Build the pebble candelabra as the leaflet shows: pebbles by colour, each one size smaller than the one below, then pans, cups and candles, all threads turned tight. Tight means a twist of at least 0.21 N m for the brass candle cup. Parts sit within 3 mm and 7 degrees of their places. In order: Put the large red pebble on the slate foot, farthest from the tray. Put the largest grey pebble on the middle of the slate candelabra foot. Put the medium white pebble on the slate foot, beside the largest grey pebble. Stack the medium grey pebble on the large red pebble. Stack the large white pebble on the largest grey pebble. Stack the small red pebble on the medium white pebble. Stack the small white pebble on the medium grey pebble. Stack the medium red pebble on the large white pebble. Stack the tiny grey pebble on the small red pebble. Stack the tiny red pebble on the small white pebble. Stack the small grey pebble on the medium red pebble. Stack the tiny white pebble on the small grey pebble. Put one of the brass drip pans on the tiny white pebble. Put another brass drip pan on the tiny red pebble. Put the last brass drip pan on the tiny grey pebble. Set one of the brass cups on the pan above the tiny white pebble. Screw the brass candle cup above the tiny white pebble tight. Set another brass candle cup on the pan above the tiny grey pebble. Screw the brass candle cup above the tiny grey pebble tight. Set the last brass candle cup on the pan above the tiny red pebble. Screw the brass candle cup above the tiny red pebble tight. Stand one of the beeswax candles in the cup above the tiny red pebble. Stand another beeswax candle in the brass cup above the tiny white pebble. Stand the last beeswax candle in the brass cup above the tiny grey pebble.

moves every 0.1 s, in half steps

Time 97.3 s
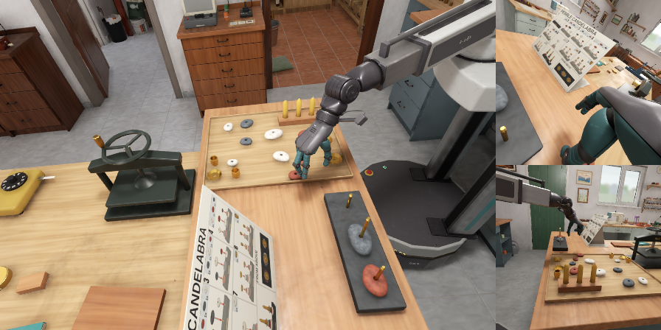C546 R530649384509598484413500450068t515506622i524589623m507589623r491532578l482532570e569597421

R452532588508474506500
R452532590510474506500
R452530590510474506500
R452530590508474506500
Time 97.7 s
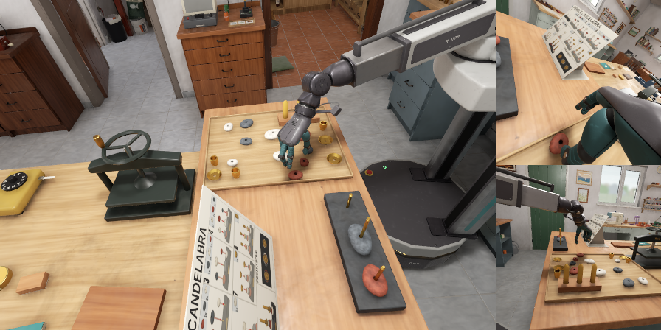C546 R519656403507599492425500434068t515506622i524589623m507589623r491532578l482532570e558602436

R452532588508474506500
R452532588508474506500
R454530584506476506500
R458528580506478506500
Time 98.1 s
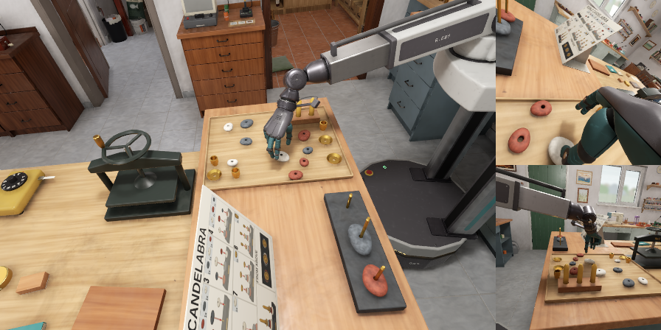C546 R509662421503600497439500421068t515506622i524589623m507589623r491532578l482532570e546608452

R467522561504482506500
R478514543504488504500
R487508525502494502500
R493504516502496500500
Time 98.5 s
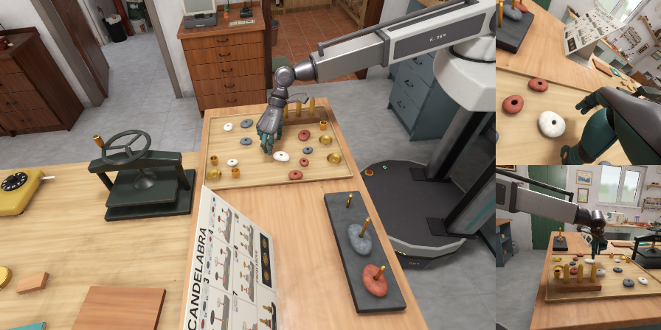C546 R504666431500600499447500415068t515506622i524589623m507589623r491532578l482532570e540611460

hold
R498500504500500500500
hold
hold
